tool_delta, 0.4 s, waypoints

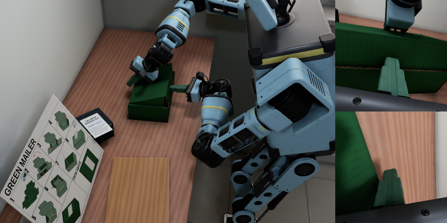R -140 1059 1353, -63 77 8, -76 -64 9, 0. L 39 1052 1312, -93 21 31, 32 0 95, 0. Base. Camera 1982, 1 67 74, 100 -2 0

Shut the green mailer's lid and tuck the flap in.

R499497502492500499500 L504497459500500500537 B500500500
